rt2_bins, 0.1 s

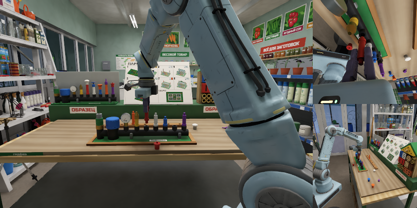R 521 -130 148, 0 -1 -100, 49 -87 1, 13. Base. Camera 42 324 288, 67 -72 -18, -73 -69 0

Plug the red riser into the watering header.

0 128 128 127 128 128 128 232 128 128 128
